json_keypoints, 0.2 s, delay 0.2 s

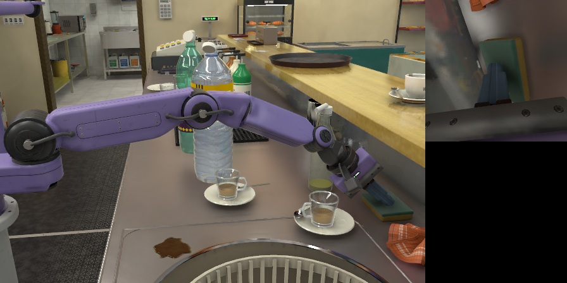R 832 108 34, 75 -5 -66, -66 5 -75, 0. Camera 399 -668 448, 6 95 -32, 100 -7 -2
{"arm": {"points": [741.5, 114.4, 113.5, 838.1, 107.9, 42.0, 825.0, 108.8, 27.0]}}

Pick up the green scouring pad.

{"arm": {"points": [736.7, 83.1, 124.7, 820.8, 100.1, 40.2, 805.6, 97.1, 26.9]}}
